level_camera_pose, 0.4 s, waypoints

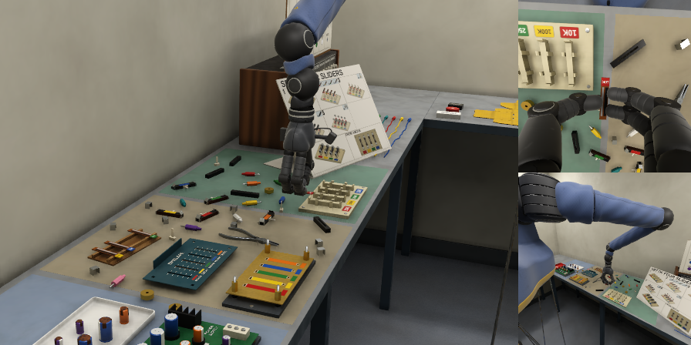R 107 550 1497, 0 100 -1, -37 -1 -93, 4, tips 0 -14 159, 15 13 160, -15 13 160. Base. Camera 1465, 1 32 95, 100 -2 0
R527638624500600499463499407004t500500500i500500500m500500500 B500500500

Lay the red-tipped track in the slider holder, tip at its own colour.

R544639633501600499464500407000t500503498i500498499m500498499
